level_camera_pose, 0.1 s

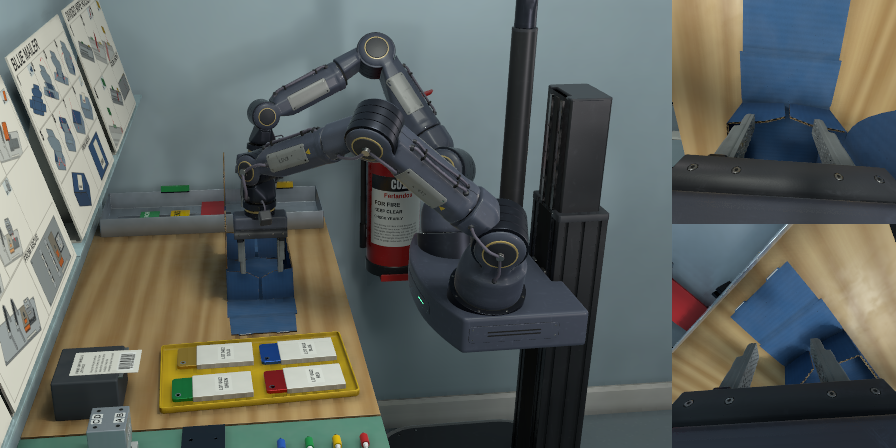R -193 756 2022, -9 99 -13, 87 2 -49, 61. L -158 780 1712, 0 100 0, -99 0 -12, 68. Base. Camera 1641, 0 37 93, 100 0 0
R452689755491599487587502451061 L461695678500600500401500488068 B500500500

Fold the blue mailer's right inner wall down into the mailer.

R450691759494599490594502467061 L461697678500600500401500488068
